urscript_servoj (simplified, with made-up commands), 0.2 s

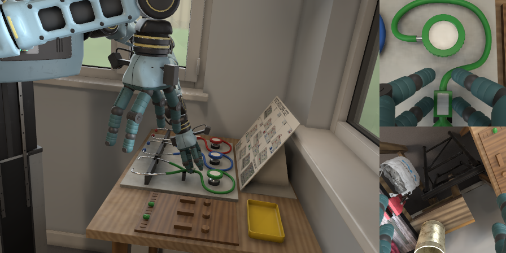R joints 81 17 -67 75 -104 107 144, 535 -68 334, 0 0 -100, 0 100 0, 112, tips 19 -66 131, 19 66 131, -19 66 131, -19 -66 131. L joints 12 79 -56 117 -152 54 -3, 383 390 56, 36 19 -91, 47 -88 0, 16, tips 19 17 130, 19 -15 130, -19 -18 130, -19 18 130. Torso joints 844. Base. Camera 868 -474 522, -49 81 -31, 83 54 9
right: servoj([1.4209, 0.2909, -1.1650, 1.3016, -1.8167, 1.8760, 2.5139])
right: rq_move(0)
right: set_thumb([0.019, -0.066, 0.131])
right: set_index([0.019, 0.066, 0.131])
right: set_middle([-0.019, 0.066, 0.131])
right: set_ring([-0.019, -0.066, 0.131])
left: servoj([0.2072, 1.3827, -0.9749, 2.0408, -2.6599, 0.9367, -0.0467])
left: rq_move(219)
left: set_thumb([0.019, 0.017, 0.130])
left: set_index([0.019, -0.015, 0.130])
left: set_middle([-0.019, -0.018, 0.130])
left: set_ring([-0.019, 0.018, 0.130])
set_torso([0.844])
set_base([0.000, 0.000, 0.0000])

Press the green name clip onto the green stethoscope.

right: servoj([1.4206, 0.2917, -1.1648, 1.3032, -1.8165, 1.8762, 2.5145])
left: servoj([0.2105, 1.4010, -0.9697, 2.0579, -2.6461, 0.9398, -0.0483])
left: set_middle([-0.019, -0.016, 0.130])
left: set_ring([-0.019, 0.014, 0.129])
set_base([0.000, 0.000, 0.0003])
